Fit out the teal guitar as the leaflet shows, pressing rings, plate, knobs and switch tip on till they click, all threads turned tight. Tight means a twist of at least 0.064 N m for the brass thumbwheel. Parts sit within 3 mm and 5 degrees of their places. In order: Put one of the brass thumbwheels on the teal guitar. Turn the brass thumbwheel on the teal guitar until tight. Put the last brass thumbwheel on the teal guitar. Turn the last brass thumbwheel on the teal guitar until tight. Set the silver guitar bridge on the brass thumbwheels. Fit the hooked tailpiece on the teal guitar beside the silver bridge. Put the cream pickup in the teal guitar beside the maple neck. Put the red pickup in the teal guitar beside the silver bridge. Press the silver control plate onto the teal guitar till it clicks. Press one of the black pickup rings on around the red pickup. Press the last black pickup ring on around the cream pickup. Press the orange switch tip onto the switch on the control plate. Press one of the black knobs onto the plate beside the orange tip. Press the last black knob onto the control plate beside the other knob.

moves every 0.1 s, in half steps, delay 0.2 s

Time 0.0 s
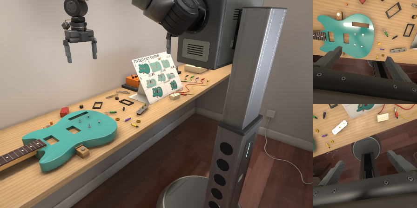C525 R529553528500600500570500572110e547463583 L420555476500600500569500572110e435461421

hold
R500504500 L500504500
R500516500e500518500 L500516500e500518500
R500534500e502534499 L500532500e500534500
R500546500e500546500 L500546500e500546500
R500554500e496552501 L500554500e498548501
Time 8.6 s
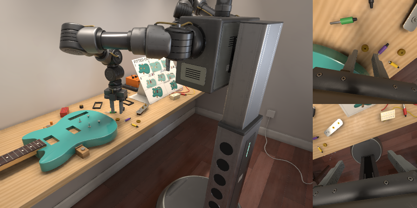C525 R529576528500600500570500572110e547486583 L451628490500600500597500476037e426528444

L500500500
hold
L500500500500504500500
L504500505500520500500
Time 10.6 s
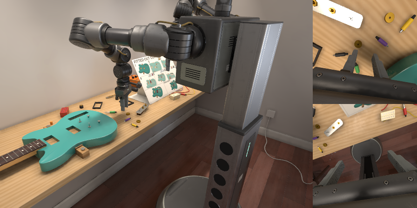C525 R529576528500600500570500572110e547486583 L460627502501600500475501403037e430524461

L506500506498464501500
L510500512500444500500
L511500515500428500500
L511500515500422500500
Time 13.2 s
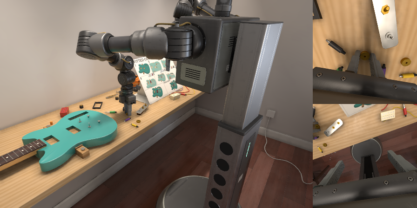C525 R529576528500600500570500572110e547486583 L464639507500600500559500419022e432536466

hold
L502478499
L500452500
L499424498500498500500e494438494
L495406491498492501500
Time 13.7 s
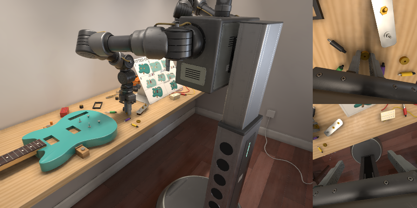C525 R529576528500600500570500572110e547486583 L464636507500600500559500419022e432535466

L480410469497470499500
L464428446499446498500
L451456425500424500500
L443484413500414500500e482488397
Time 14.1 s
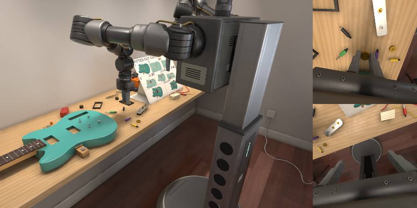C525 R529576528500600500570500572110e547486583 L461617502500600500570500429022e430522461

L443498411500412500500
L443498413500410500500
L443500413498410501500
L441500412498410501500
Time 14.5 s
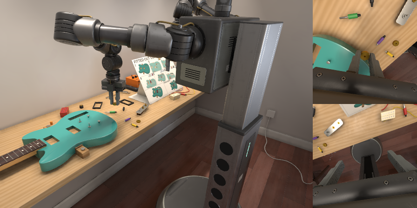C525 R529576528500600500570500572110e547486583 L449613484500600501599500484022e425518438

L441500414500412500500e513502395
L443500413500412500500
L444502415500412500500
L448508420500420500500
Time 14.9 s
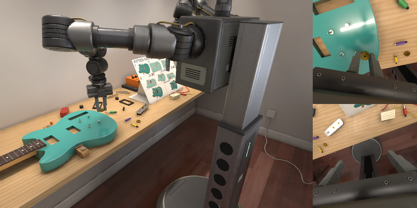C525 R529576528500600500570500572110e547486583 L436613466500600500587500550022e426520414

L464522446500444500500
L483532474498472501500
L494522494
L498508501
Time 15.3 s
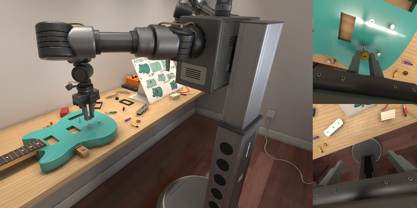C525 R529576528500600500570500572110e547486583 L427617451501600500552499585022e431523397

hold
hold
hold
hold
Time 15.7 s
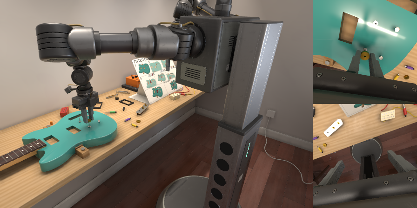C525 R529576528500600500570500572110e547486583 L426619451500600500551500586022e431524397

L501508502
L501518502501500502500
L500522500
L499522498
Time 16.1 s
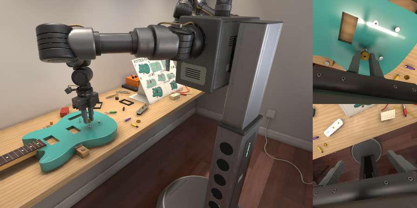C525 R529576528500600500570500572110e547486583 L426620451500600500551500586022e431524397

L500518500
L502514499
L502508499
hold
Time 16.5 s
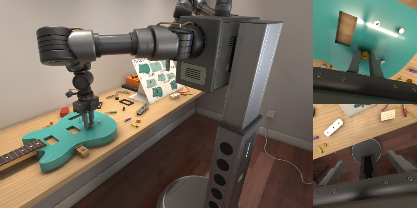C525 R529576528500600500570500572110e547486583 L426625451500600500551500586022e431526398

L502500499
hold
L502500499500508500500
L502500499500548500500e500492500
L502500499500592500500
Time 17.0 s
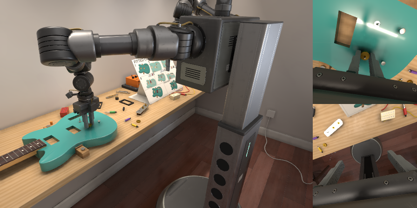C525 R529576528500600500570500572110e547486583 L426625451500600500551500586022e430527398

L502500499499614498500
L502500499499618498500e499496504
L502500499500618500500
L502500499500618500500
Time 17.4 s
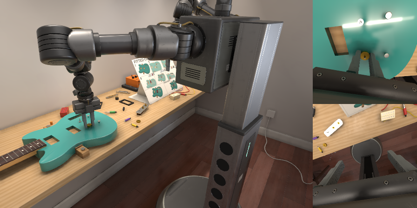C525 R529576528500600500570500572110e547486583 L426625451500600500589500546022e430526398

L502500499500618500500
L502500499500618500500
L502500499500618500500
L502500499500618500500
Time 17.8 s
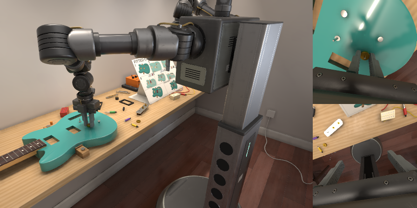C525 R529576528500600500570500572110e547486583 L426625451500600500592500461022e430525399

L502500499500618500500
L502500499500616500500
L502500499500618500500
L502500499500620500500
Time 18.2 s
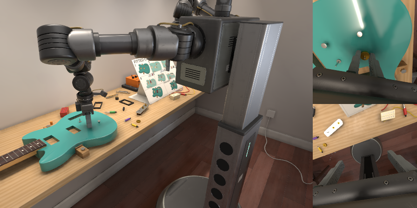C525 R529576528500600500570500572110e547486583 L426625451500600500528500404022e430525399

L502500499500616500500
L502500499500616500500
L502500499500618500500
L502500499500618500500
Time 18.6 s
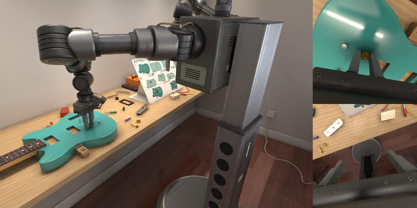C525 R529576528500600500570500572110e547486583 L426625451500600500444500417022e430526399

L502500499500618500500
L502500499500618500500
L502498499500618500500
L502498499500616500500
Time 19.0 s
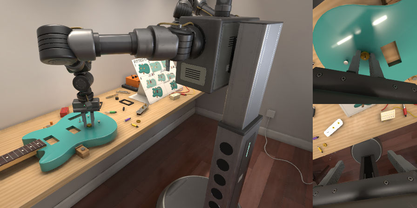C525 R529576528500600500570500572110e547486583 L426625451500600500401500490022e430526399

L502498499500616500500
L502498499500610500500
L502498499500570500500
L502498499500524500500
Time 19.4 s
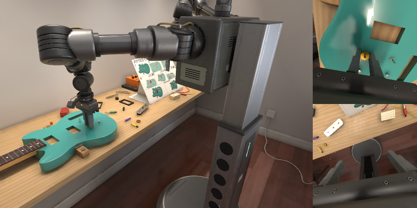C525 R529576528500600500570500572110e547486583 L426625451500600500428500570022e430526399

L502498499500504500500
hold
hold
L502498499500498500510
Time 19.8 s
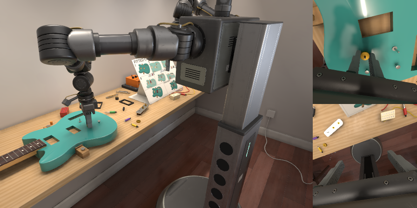C525 R529576528500600500570500572110e547486583 L426625451500600500454500589022e430526399

L502498499500498500507
hold
hold
L498500501500492500500
L498500501500450500500
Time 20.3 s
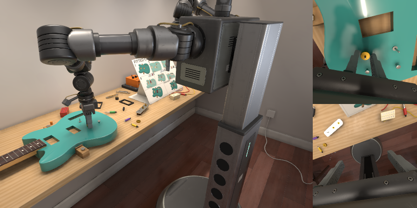C525 R529576528500600500570500572110e547486583 L426625451500600500454500589029e430526399

Re499500498 L500500500500406500500e499500503
L500498500500384500500
L500498500500380500500
L502500499500380500500
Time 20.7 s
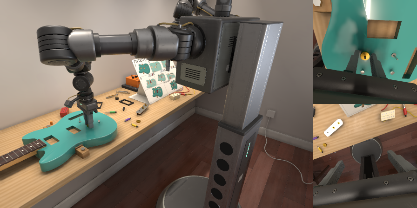C525 R529576528500600500570500572110e547486583 L426625451500600500426500567029e430526399

L502500499500382500500e498504501
L500500500500380500500
L500500500500380500500
L500500500500380500500
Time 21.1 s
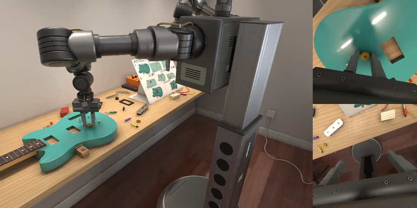C525 R529576528500600500570500572110e547486583 L426625451500600500401500484029e431527398

L500500500498380501500e498500501
L500500500498380501500
L501498502500380500500
L501498502500380500500
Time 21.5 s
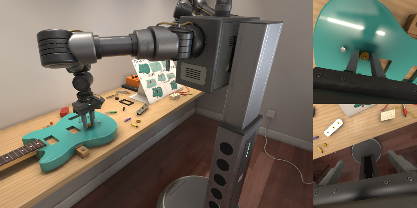C525 R529576528500600500570500572110e547486583 L426625451500600500450500413029e431528398

L500500500500382500500e499500503
L500500500500380500500
L500500500500380500500
L502500499500380500500
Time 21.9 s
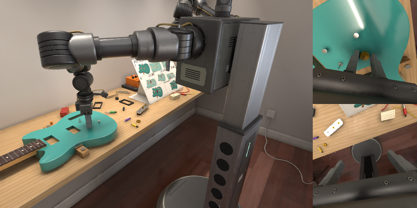C525 R529576528500600500570500572110e547486583 L426625451501600500536500407029e431529397

L502500499500380500500e500502500
L500500500500380500500
L500500500500380500500
L500500500500380500500
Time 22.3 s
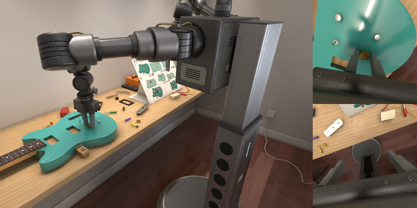C525 R529576528500600500570500572110e547486583 L426625451500600501595500469029e431530397

L500498500500380500500e499498503
L500498500500382500500
L501500502500390500489
L502500499500428500500
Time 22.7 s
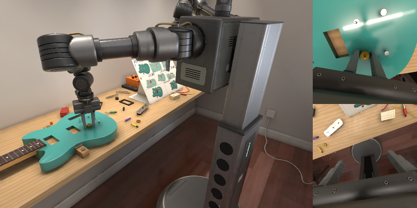C525 R529576528500600500570500572110e547486583 L426625451500600500584500555029e431530396

hold
L500498500500496500500
L500498500500508500500
L500498500500550500500
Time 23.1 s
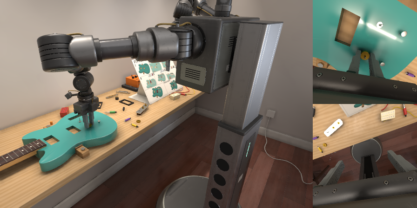C525 R529576528500600500570500572110e547486583 L426625451499600500544500590021e431531396

L500500500500594500500
L500500500500616500500e499492503
L500500500500620500500
L502500499500620500500
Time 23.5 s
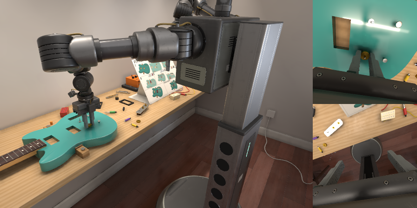C525 R529576528500600500570500572110e547486583 L426625451500600500572500569021e431531396

L502500499500620500500
L502500499500620500500
L503500501500620500500e497492505
L503500501500620500500
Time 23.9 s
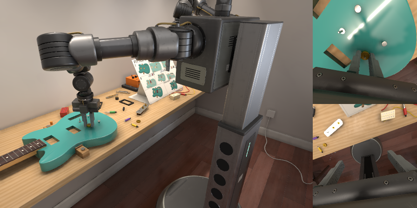C525 R529576528500600500570500572110e547486583 L426625451500600501599500487021e431530396

L503500501500620500500
L502500499500620500500
L502500499500620500500e497492505
L502500499498620501500
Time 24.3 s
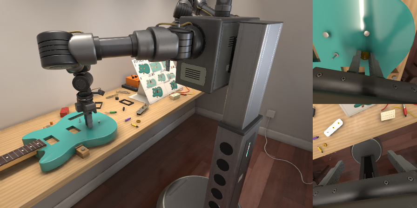C525 R529576528500600500570500572110e547486583 L426625451500600501552500415021e431529397

L502500499500620500500
L502500499500620500500
L502500499500620500500
L502500499500620500500e497492505
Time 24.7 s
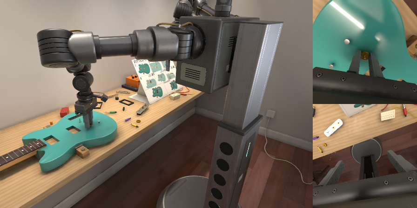C525 R529576528500600500570500572110e547486583 L426625451500600500467500406021e431528398

L502500499500620500500
L502500499500620500500
L501500497500620500500
L501500497500620500500e499494503
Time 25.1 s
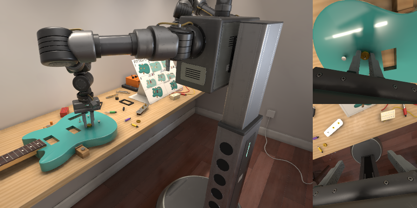C525 R529576528500600500570500572110e547486583 L426625451500600500406500466021e430527398

L501500497498618501500
L501500497498620501500
L501500497500612500500
L501500497499570498500
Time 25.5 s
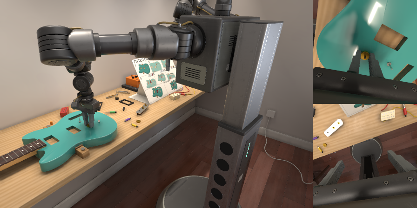C525 R529576528500600500570500572110e547486583 L426625451500600500415500552021e430526399

L500500500500526500500
Le498494507
hold
hold
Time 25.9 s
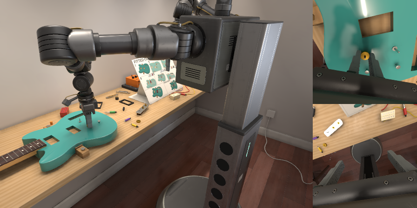C525 R529576528500600500570500572110e547486583 L426625451500600500454500589021e430526398

L499500498500498500508
hold
hold
hold
